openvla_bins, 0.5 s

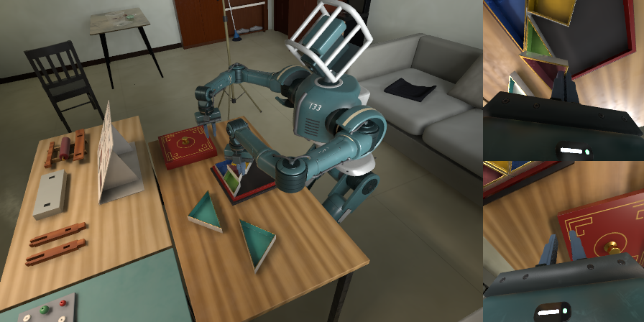R -145 -127 1351, 8 78 62, -94 27 -21, 24. L 1 43 1148, 9 77 64, 96 12 -27, 2. Base. Camera 858, -8 -77 -63

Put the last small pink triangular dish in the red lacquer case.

128 128 128 128 128 128 56 134 113 162 130 137 136 0 128 128 128
